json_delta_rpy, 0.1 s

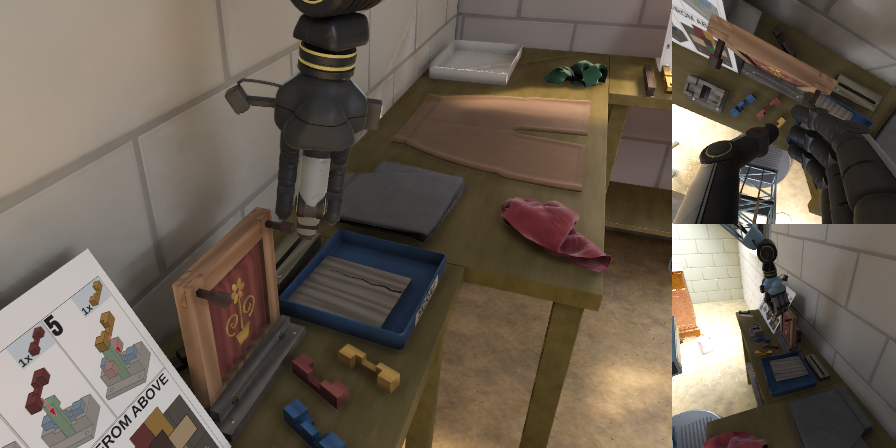R 628 19 255, 15 1 -99, 26 -96 3, 13, tips 0 -19 176, 30 17 178, 0 17 178, -30 17 178. Camera 437 589 603, 22 -82 -52, -97 -25 -1

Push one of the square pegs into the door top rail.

{"arm": {"position": {"x": -3.5, "y": -1.6, "z": -4.9}, "rotation": {"roll": 0.5, "pitch": -0.3, "yaw": -4.0}}}
